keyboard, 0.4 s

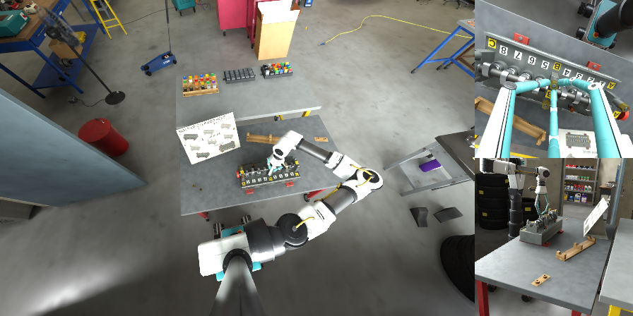R 219 958 402, 0 100 0, -100 0 0, 18, tips 0 -15 199, 13 8 199, -14 7 199. Base. Camera 1140, 0 89 46, 100 1 0

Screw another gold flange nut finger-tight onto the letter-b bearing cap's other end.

> w1 q49 z4 thumb 0 -1 1 index 2 1 0 middle -1 1 0
